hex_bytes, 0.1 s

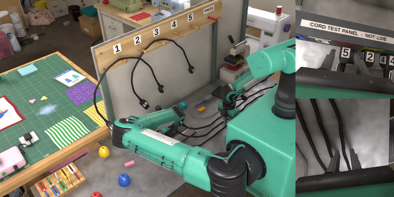R 328 1110 1225, 1 100 1, 55 0 -83, 25. L -22 1070 1153, -31 86 40, 78 -1 63, 48. Base. Camera 1127, -6 59 81, 100 10 0

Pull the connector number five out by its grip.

8027FF811800800800C597FC8018168008008008FD800800800
